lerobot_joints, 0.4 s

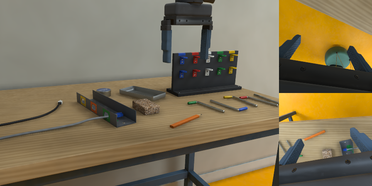R joints 103 45 -88 108 102 -98 64, 727 -167 220, 0 0 -100, 0 100 0, 110. L joints 105 60 -94 94 98 -98 35, 802 444 201, 0 0 -100, 0 -100 0, 110. Torso joints 563. Camera 262 255 289, 82 -51 -26, -52 -85 0
{"right_j1.pos": 103.2, "right_j2.pos": 44.8, "right_j3.pos": -87.9, "right_j4.pos": 108.1, "right_j5.pos": 102.1, "right_j6.pos": -97.7, "right_j7.pos": 64.3, "right_grip.pos": 100, "left_j1.pos": 104.7, "left_j2.pos": 60.0, "left_j3.pos": -93.6, "left_j4.pos": 94.2, "left_j5.pos": 97.7, "left_j6.pos": -98.2, "left_j7.pos": 34.6, "left_grip.pos": 100, "t1.pos": 563.4}

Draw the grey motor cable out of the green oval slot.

{"right_j1.pos": 103.0, "right_j2.pos": 43.7, "right_j3.pos": -88.2, "right_j4.pos": 106.9, "right_j5.pos": 101.8, "right_j6.pos": -97.5, "right_j7.pos": 67.5, "right_grip.pos": 66, "left_j1.pos": 104.7, "left_j2.pos": 60.0, "left_j3.pos": -93.6, "left_j4.pos": 94.1, "left_j5.pos": 97.8, "left_j6.pos": -98.2, "left_j7.pos": 34.6, "left_grip.pos": 100, "t1.pos": 563.4}
